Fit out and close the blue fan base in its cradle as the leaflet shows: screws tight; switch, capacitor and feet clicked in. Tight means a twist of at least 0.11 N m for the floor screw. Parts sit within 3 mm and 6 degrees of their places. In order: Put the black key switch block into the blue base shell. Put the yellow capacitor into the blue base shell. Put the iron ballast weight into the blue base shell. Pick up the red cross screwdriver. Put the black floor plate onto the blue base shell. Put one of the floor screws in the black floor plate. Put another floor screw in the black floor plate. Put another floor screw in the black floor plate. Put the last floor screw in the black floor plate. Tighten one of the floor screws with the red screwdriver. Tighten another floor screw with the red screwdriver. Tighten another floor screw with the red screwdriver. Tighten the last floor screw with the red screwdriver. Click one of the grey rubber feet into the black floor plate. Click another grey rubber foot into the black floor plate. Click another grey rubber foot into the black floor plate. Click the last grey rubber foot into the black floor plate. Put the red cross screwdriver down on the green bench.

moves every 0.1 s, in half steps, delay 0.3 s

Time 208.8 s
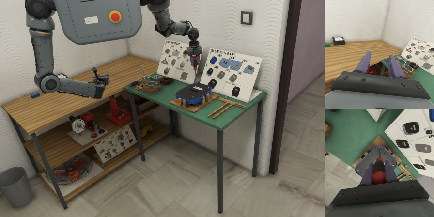C530 R535680689500600500600500496030e492591630 L382667658494506600600500506049e346621541

R500504498500562500500
R500504498500534500500
hold
hold
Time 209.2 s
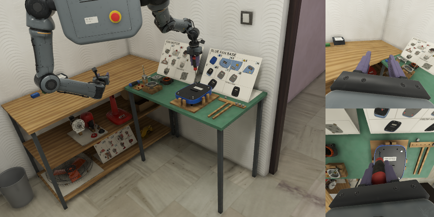C530 R535680689500600500572500431030e491588633 L382667658494506600600500506049e346621541

R500496498
R500490498498494500500
R500490500498476500500
R502494502500452500500e503512490
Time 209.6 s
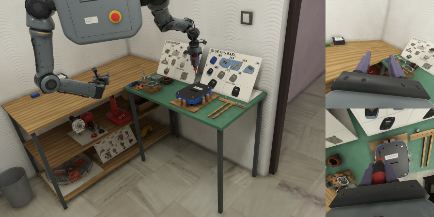C530 R535680689500600500565500424030e491588633 L382667658494506600600500506049e346621541

R502498500500424500500
R500500500500400500500
R500500502502392500500
R502500500500390500500
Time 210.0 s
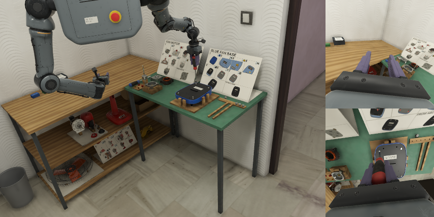C530 R535678689500600499583499444030e491589632 L382667658494506600600500506049e346621541

R500500500500390500500
R500500500500390500500
R500500500500390502500e509532469
R500500500500390502500
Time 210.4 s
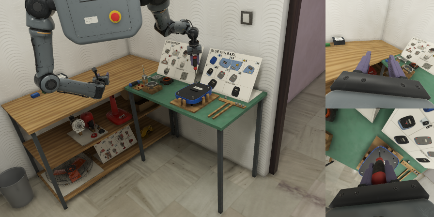C530 R535678689501600499598499522030e492594628 L382667657494506600600500506049e346621541

R500500500500390500500
R500500500502390500500
R500500500500392500500
R502500500500392500500
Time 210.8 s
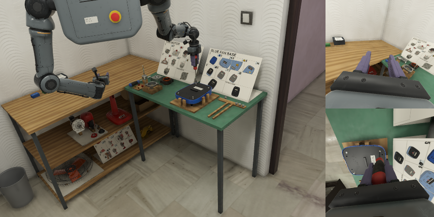C530 R535678689500600500558500582030e493599623 L382667657494506600600500506049e346621541

R502500502500390502500
R500500500500390502500
R500500500502392500500
R500500500502392500500
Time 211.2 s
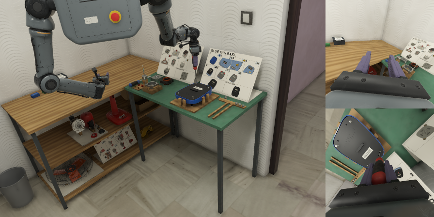C530 R535678689501600500478500598030e496606615 L382667658494506600600500506049e346621541

R500500500500390500500
R502498500500392500500
R500500500500392502500
R500500500500390502500
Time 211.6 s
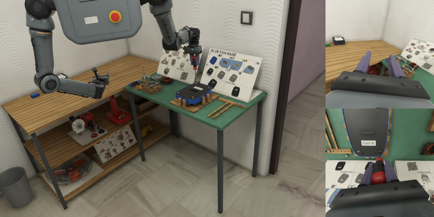C530 R535679689500600500408500539030e500610607 L382667657494506600600500506049e346621541

R500500500502390500500
R502498500502392500500
R500500500500392500500
R500500500500392500500
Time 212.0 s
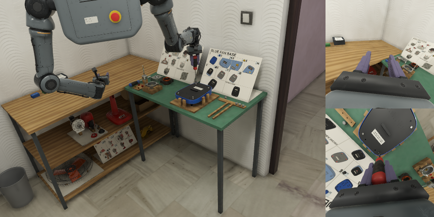C530 R535679689500600500405500467030e502611605 L382667657494506600600500506049e346621541

R500498500500390502500
R500500500500390502500
R502500502500392500500
R500498502500396500500
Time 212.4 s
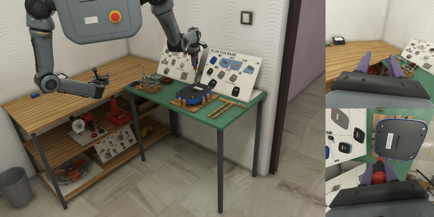C530 R535679688500600500470500405030e508610605 L382667657494506600600500506049e346621541

R500498500500414502500e519486510
R500500500500438502500
R498500500500468500500
hold
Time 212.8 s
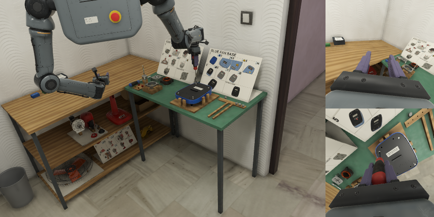C530 R535678689500600500548500412030e513607607 L382667658494506600600500506049e346621541

hold
R502500500500500500500
hold
hold
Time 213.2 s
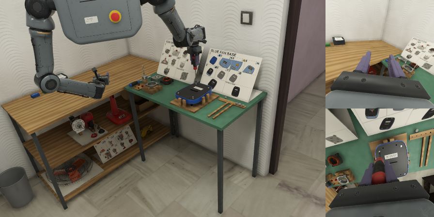C530 R535679688500600500566500424030e514606608 L382667657494506600600500506049e346620541

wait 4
R500500502
R500508502
R502514502500504500500
R500510500500524500500
R500506500500548500500
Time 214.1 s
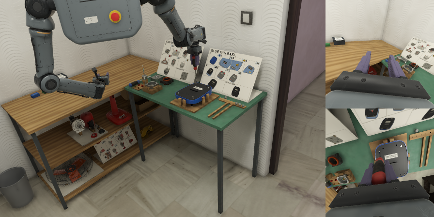C530 R535679689500600500565500424030e514606608 L382667657494506600600500506049e346620541

R498506498500576498500
R498506498502600500500
R498506498502610500500
R500506498502612500500
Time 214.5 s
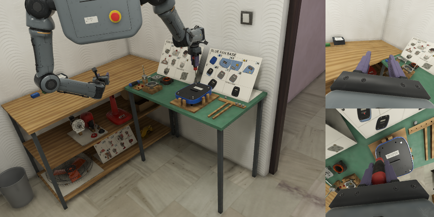C530 R536680689500600499536499407030e512607608 L382667658494506600600500506049e346620541

R500506498502612500500
R498506500502612500500
R500506500502610500500
R500506500502610500500
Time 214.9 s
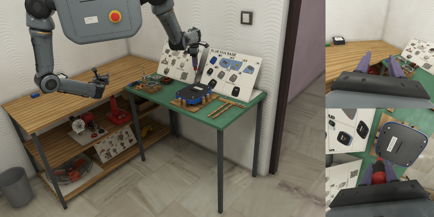C530 R535680689500600499455499411030e507610606 L382667658494506600600500506049e346620541

R500506498502612500500
R500506500502612500500
R500506500502612500500
R500506500502612498500
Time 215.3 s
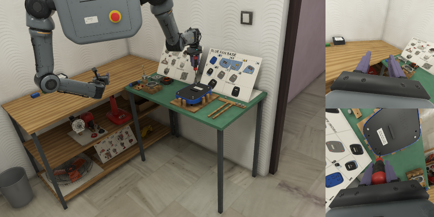C530 R535680689500600499404499473030e503610606 L382667658494506600600500506049e346620541

R500506498502612498500e478490522
R500506498502612498500
R500506498502612500500
R500506498502612500500
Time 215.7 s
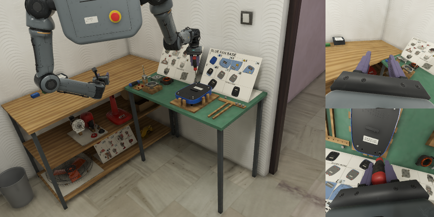C530 R535680689500600499416500554030e499608610 L382667658494506600600500506049e346620541

R500506498502612500500
R498506500502610498500
R498506500502610498500
R500506498502612498500
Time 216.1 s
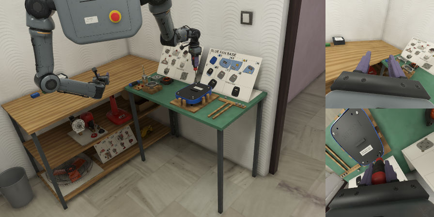C530 R536680689500600499484501599030e496604618 L382667658494506600600500506049e346620541

R500506498502612498500
R500506498502612498500
R500506498502612498500
R500506498500610498500
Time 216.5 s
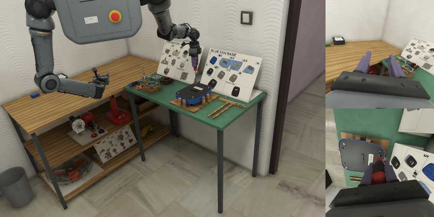C530 R536680689500600499562501578030e493597626 L382667658494506600600500506049e346620541

R500506498500610498500
R500506498500612500500
R500506498502612500500
R498506498500608498500
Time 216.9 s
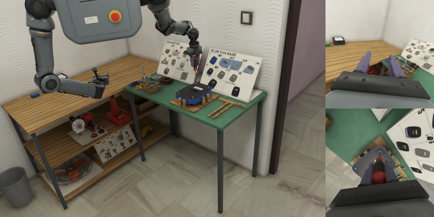C530 R535680689500600499600500506030e493590631 L382667658494506600600500506049e346620541

R498506498500588498500
R498506498500562500500
R500506498502534500500
hold
